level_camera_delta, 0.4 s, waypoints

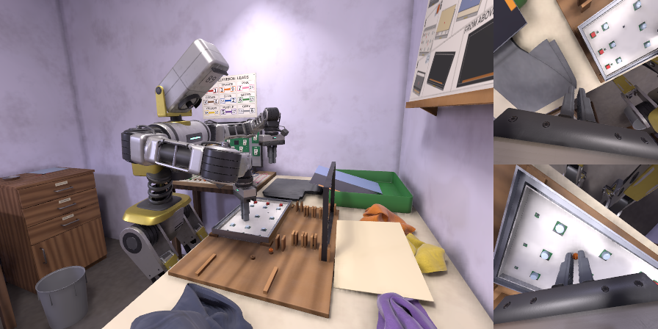R -20 363 829, 0 100 0, -38 0 93, 10. L 109 207 1088, 0 100 1, -92 0 -39, 7. Base. Camera 401, -1 20 98, 100 4 0

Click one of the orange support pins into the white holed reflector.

R501505500500500500490 L501500500500500500501 B500500500
